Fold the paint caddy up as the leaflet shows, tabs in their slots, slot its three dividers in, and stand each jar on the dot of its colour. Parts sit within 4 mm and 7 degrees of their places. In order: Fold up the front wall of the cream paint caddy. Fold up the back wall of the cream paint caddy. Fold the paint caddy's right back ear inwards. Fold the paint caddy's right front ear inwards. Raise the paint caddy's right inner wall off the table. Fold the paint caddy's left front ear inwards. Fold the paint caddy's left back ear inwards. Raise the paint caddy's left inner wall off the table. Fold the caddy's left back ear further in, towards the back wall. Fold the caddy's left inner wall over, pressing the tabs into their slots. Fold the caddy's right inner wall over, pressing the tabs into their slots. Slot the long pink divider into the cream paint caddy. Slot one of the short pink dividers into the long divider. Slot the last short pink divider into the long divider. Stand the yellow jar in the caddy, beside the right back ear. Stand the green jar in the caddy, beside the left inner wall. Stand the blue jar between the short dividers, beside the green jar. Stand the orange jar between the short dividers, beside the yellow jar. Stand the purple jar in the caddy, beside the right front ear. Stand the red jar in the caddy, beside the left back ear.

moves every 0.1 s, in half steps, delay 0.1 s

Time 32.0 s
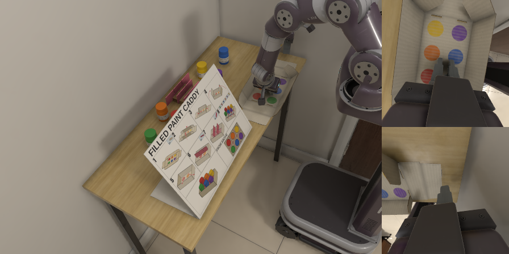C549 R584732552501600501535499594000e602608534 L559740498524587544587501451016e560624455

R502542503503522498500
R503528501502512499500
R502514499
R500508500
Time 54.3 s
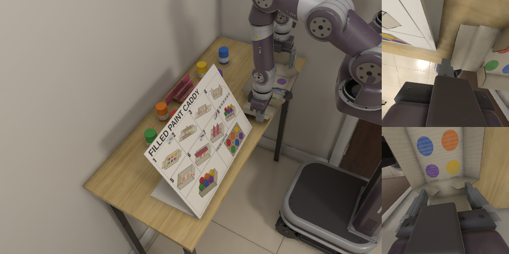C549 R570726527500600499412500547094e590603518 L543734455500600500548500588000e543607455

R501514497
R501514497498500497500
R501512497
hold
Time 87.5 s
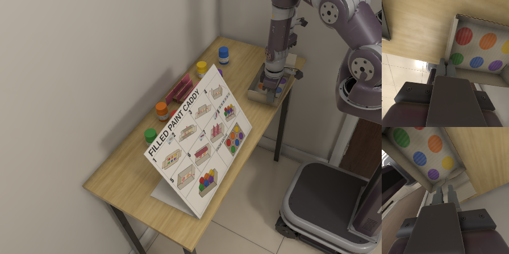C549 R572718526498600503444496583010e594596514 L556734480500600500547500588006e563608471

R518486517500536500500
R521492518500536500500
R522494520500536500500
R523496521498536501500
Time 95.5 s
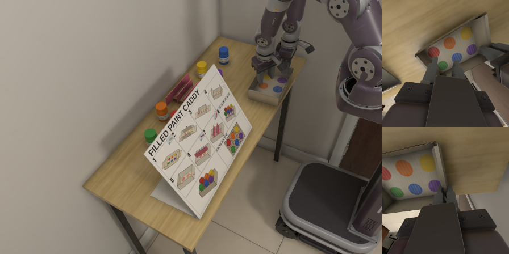C549 R577733523500600499547501588011e590608517 L553723499510598515592486535038e564603466

L494498532514536503504
L493498535514534503500
L494500532514534503503
L494498532514534503500
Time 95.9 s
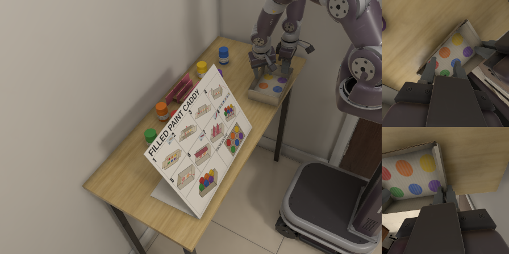C549 R577733523500600499547501588011e590608517 L551724507513597521599485508045e564607466

L494498532514534503503
L495498534515534505500
L495498534515534505503
L496498531514536503500
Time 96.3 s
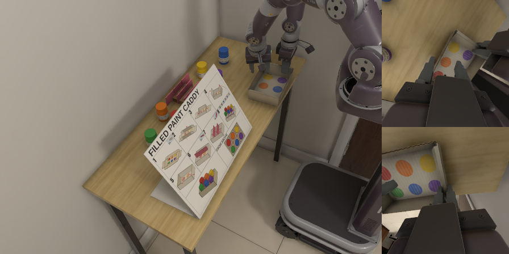C549 R577733523500600499547501588011e590608517 L550724514517595527597489481051e563611466

L502500541514532503500
L514506557513528501500
L523510563508520502500
L527510559
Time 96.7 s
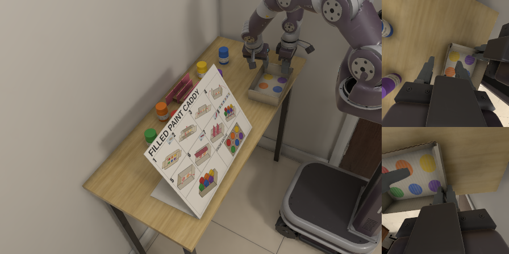C549 R577733523500600500547501588011e590608517 L550725524522592531590493456054e563618469

L524506542503500501503
L513502520
hold
L501498497
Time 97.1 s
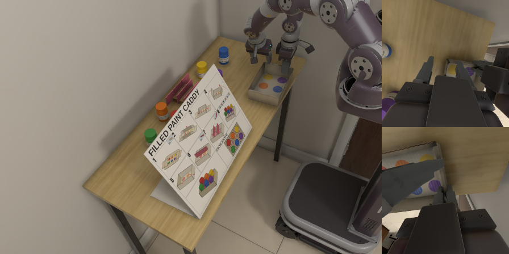C549 R577733523500600499547501588011e590608517 L555727533523592532588495453057e566623473

hold
hold
hold
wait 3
L499498498
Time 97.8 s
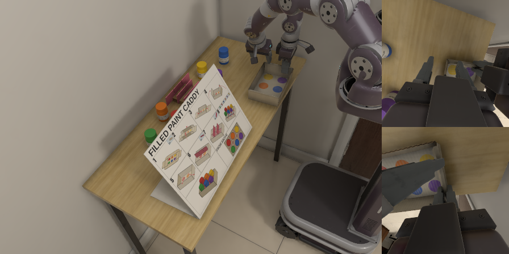C549 R577733523500600499547501588011e590608517 L555727533523592532588495453057e566623473

hold
hold
hold
R501498497502500499510
R500498496503498498511
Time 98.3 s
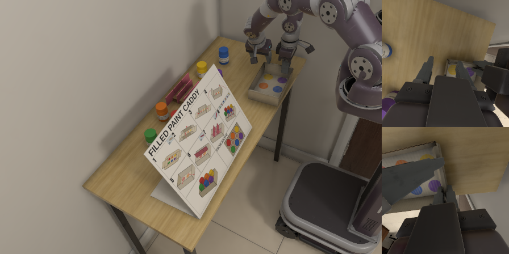C549 R577733523500600499547501588011e590608517 L554727533523592532588495453057e566623473

R496498493
R496498490502500499510
R495498489
R495498489500500500509
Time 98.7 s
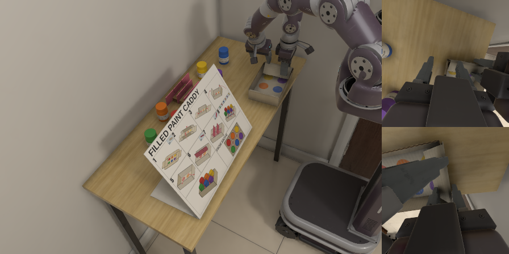C549 R577733521501600501546499589032e590608515 L554727533523592532588495453057e566623473

R496500490
R499502494
R502508499
R504512502500500500491
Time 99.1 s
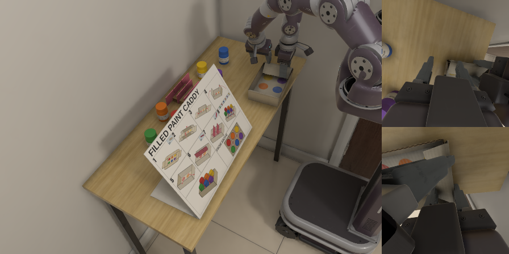C549 R576733520501600501546499589041e589608514 L554727533523592532588495453057e566623473

R505514504
R505514504500500500493
R503510505
R504506507501500502490
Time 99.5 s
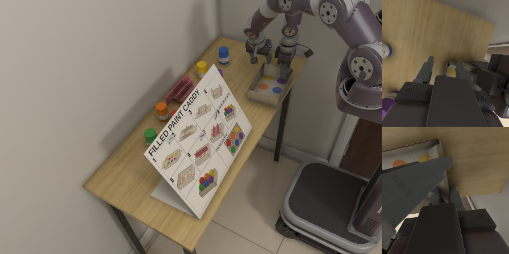C549 R576736521501600500546499589026e588611515 L554727533523592532588495453057e566623473

R504502507
R504502507500500500491
R503502505500500500491 L502498499
R503502505502500499494
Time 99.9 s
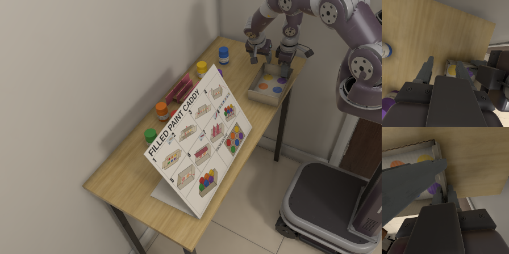C549 R577737522500600500546500589012e588611517 L554727533523592532588495453057e566623473

R502500503502500499494
R502500503502500499495
hold
hold
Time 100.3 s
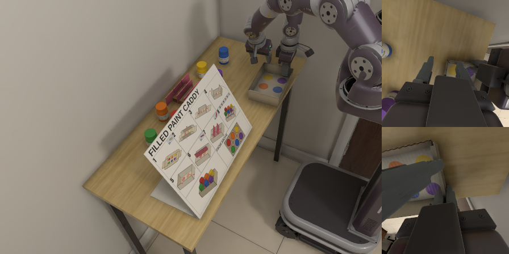C549 R578737523500600501546499589010e589612517 L554727533523592532588495453057e566623473

hold
hold
hold
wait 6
R502500499500500500508 L501504497
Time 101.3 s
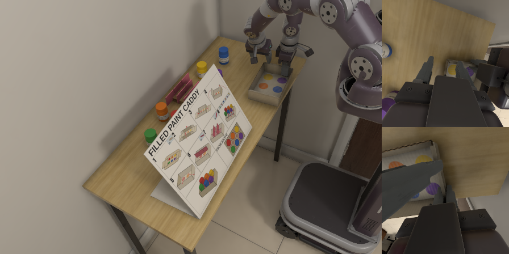C549 R578737523500600501546499589010e590612517 L554726533523592532588495453057e566623473

L499508498
L499510498500498500500
L500510500
R502504499 L502512499
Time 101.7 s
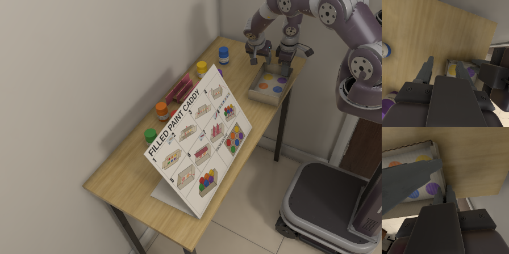C549 R578737524500600501546499589011e590612517 L554728533523592532588495454057e565624473

L502512499
R502506499 L501510497
R501508497 L501514497
R502508499 L502516499
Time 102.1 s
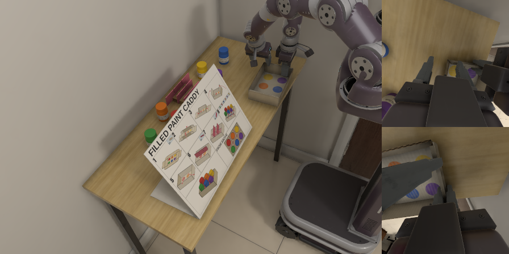C549 R578737524500600501546499589011e589612517 L554730533523592533589494454057e565626473

R502510499 L502518499
R502512499 L502522499
R502512499499500498508 L502524499
R502514499 L502526499
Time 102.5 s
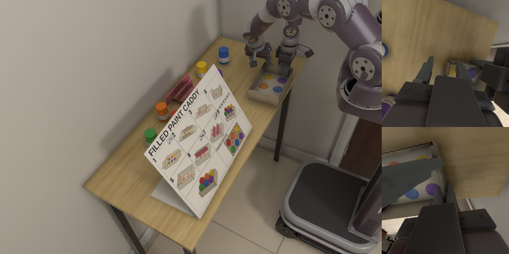C549 R578738523500600501546499589012e589613518 L554730533524591533588493454057e564627473

R500514500
hold
hold
hold
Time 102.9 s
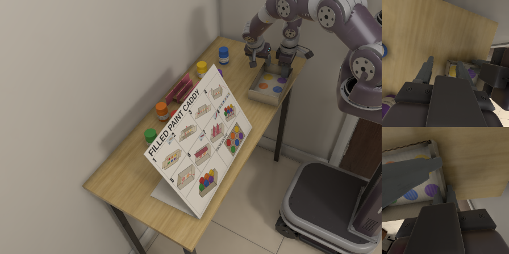C549 R578740523500600501546499589012e588614518 L554730533525591533588493454058e564628473

R498502501500500500510 L501514497
R498496501500500500509 L502502496
R498472501 L502478496
R501446497 L497458488500500507500
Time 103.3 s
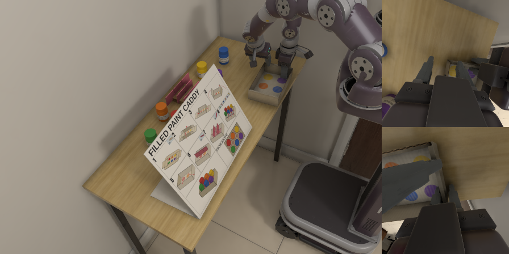C549 R578739524501600500546499589021e588614518 L554730533524592532589493454057e565627473

R504426495 L481456458500500507500
R508418497500500500513 L460472428497500507494
R524420508 L436480432494500509500
R546428521500500500530 L416484449490500511492
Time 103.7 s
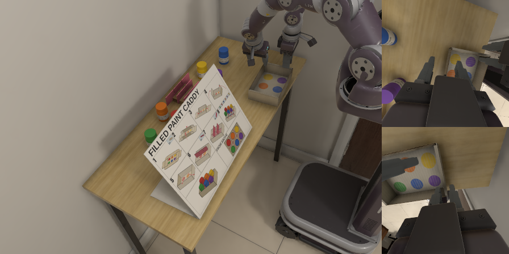C549 R579723524500600500546500589034e593601516 L548723523520593531589497454051e563617469

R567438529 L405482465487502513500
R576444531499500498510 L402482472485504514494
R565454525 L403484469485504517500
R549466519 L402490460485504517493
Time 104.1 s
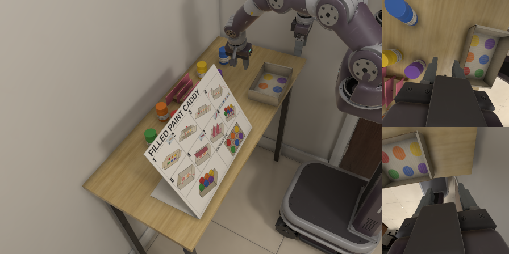C549 R594709531500600500546500589062e608584520 L525719515510597521588502452038e554615464

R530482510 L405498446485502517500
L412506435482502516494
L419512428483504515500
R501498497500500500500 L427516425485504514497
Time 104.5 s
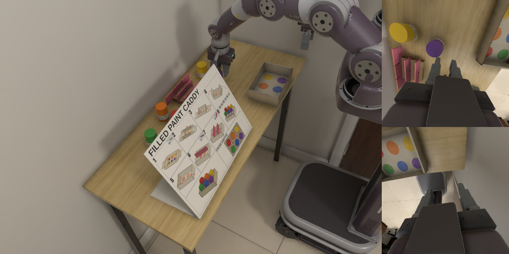C549 R598707532500600500546500589062e611582521 L508719504501599511586505450025e549618461

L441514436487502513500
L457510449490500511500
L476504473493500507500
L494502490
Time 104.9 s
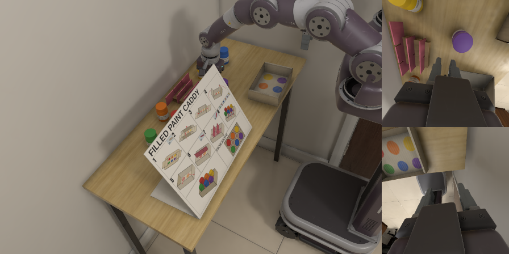C549 R598707532500600500546500589062e611582521 L496722492493600503585507448022e543621457

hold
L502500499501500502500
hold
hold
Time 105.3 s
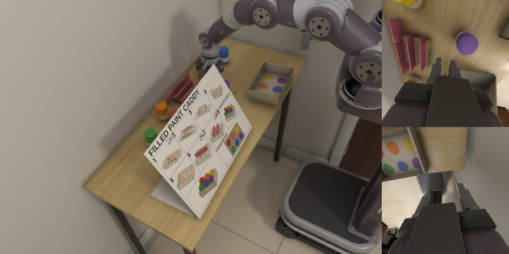C549 R598707532500600500546500589062e611582521 L496722492492600502585508448022e544621457

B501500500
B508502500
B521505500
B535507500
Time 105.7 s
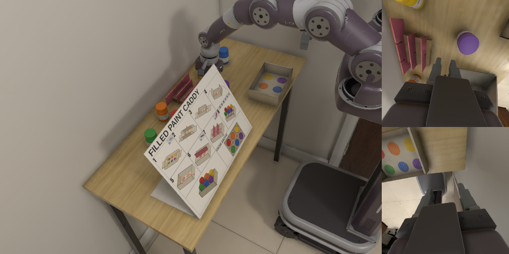C549 R595706533499600500546500589062e607582522 L494721493492600503585508448022e540621458

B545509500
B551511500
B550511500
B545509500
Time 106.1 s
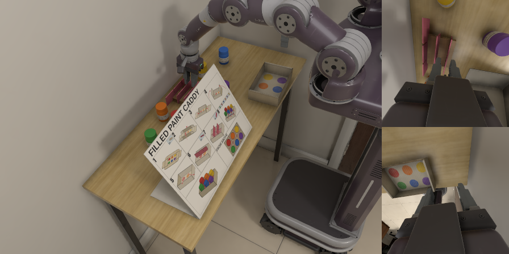C549 R576707540500600500546500589062e593582528 L475723500493600502585507448022e525621464

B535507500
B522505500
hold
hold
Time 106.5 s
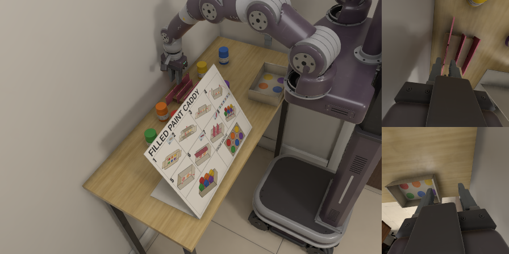C549 R563707544500600500546500589062e577582533 L462723505493600502585507448022e510620469

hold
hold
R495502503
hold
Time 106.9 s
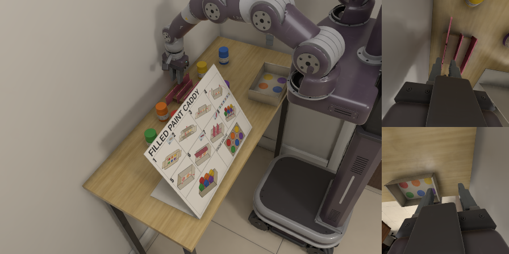C549 R565707544500600500546500589062e578582533 L463722504492600502585508448022e510621469

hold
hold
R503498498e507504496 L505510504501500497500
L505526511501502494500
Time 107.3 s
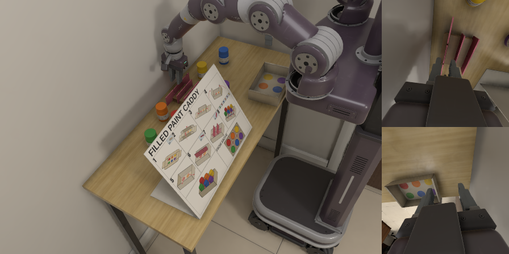C549 R564707544500600500546500589062e577582533 L463722504493600502585508448022e510621469

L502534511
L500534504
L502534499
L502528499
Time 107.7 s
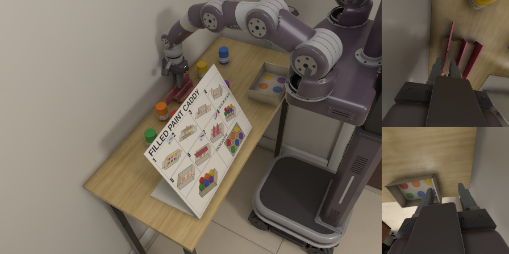C549 R564707544500600500546500589062e578583533 L463730506495600503585505447022e509629470

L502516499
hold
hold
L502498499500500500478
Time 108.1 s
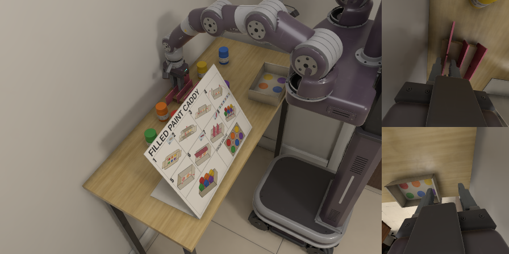C549 R564707544500600500546500589062e578583533 L463733506495600503585506447022e509633470

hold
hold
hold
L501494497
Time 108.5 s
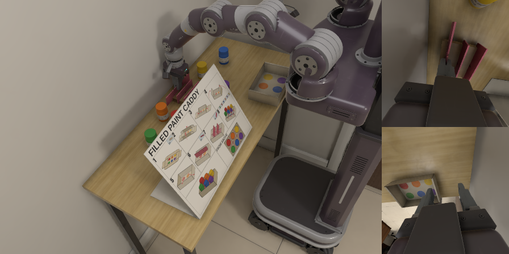C549 R564707544500600500546500589062e578583533 L463734506495600503585506447002e509633470

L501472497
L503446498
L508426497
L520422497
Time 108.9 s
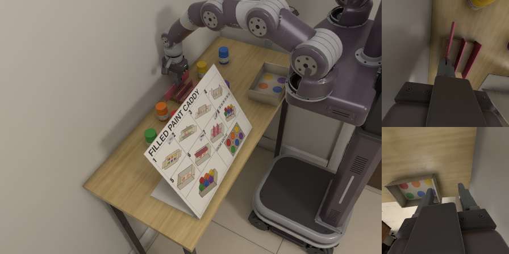C549 R564707544500600500546500589062e578583533 L463724506495600503585506447002e510624470

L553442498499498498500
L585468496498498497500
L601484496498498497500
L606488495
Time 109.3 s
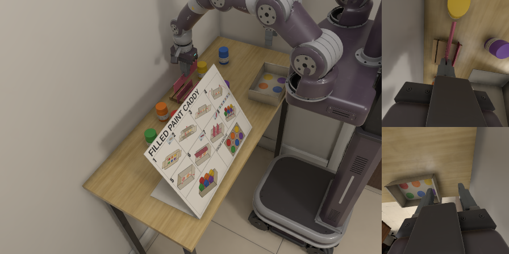C549 R564707544500600500546500589062e578583533 L479715506495600503585505448002e518609470

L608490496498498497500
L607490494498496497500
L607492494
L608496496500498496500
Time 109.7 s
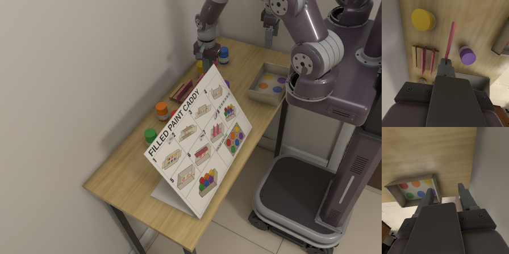C549 R564707544500600500546500589062e578583533 L499713506496600502586505450002e527602471

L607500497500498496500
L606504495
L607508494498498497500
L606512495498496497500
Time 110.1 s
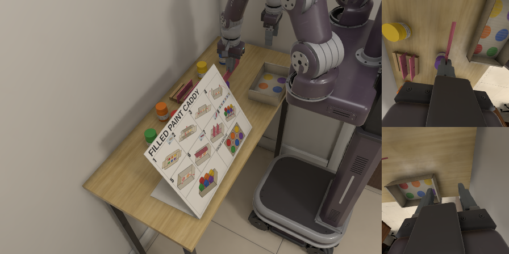C549 R564707544500600500546500589062e578583533 L521714505497600501587503451002e539596473

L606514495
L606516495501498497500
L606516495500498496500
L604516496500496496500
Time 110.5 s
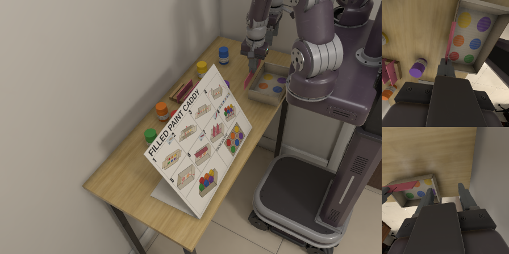C549 R564707544500600500546500589062e578583533 L544717505498600500588502453002e551595476

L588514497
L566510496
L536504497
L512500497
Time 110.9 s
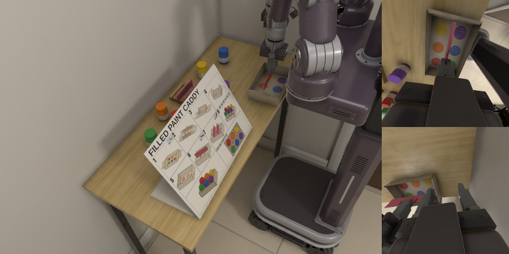C549 R564707544500600500546500589062e578583533 L560720504499600500589501454002e564597479

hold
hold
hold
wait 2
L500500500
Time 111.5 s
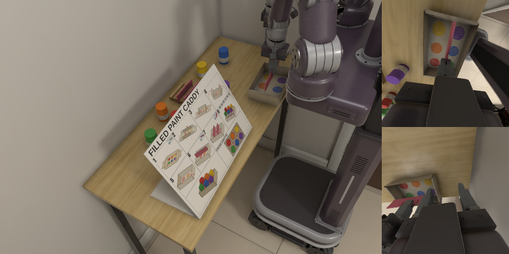C549 R564707544500600500546500589062e578583533 L561720505500600500589501454002e563597479

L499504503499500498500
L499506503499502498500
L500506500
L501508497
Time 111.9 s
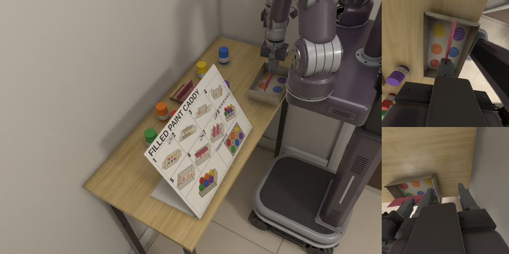C549 R564707544500600500546500589062e578583533 L560721505500600500588499453002e563598480

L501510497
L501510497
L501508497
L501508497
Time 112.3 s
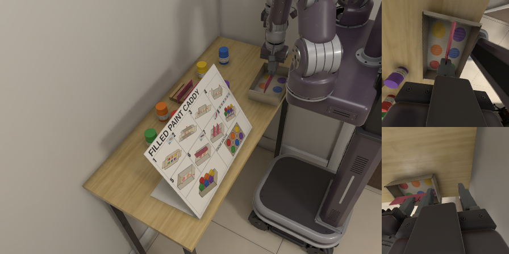C549 R564707544500600500546500589062e578583533 L560723505500600499588499453002e563600481

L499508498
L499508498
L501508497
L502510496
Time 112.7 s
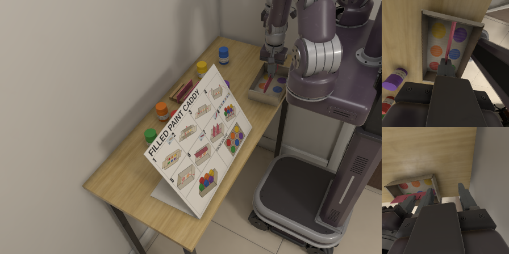C549 R564707544500600500546500589062e578583533 L560725505500600500588499453002e563602482

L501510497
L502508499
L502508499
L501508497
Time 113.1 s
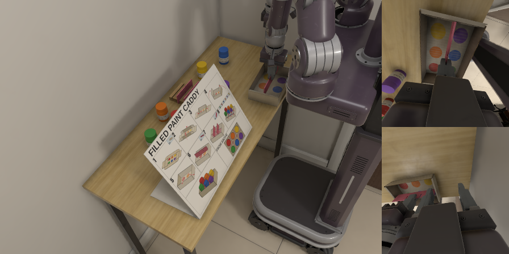C549 R564707544500600500546500589062e578583533 L560728505500600500588500453002e563604483

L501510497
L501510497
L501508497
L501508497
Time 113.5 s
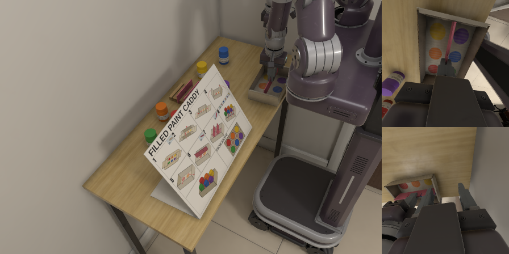C549 R564707544500600500546500589062e578583533 L560730505500600500588499453002e563606484

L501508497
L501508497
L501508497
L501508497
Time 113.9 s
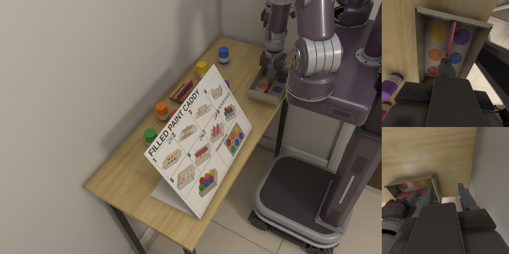C549 R564707544500600500546500589062e578583533 L560732505500600500588499453002e562608484

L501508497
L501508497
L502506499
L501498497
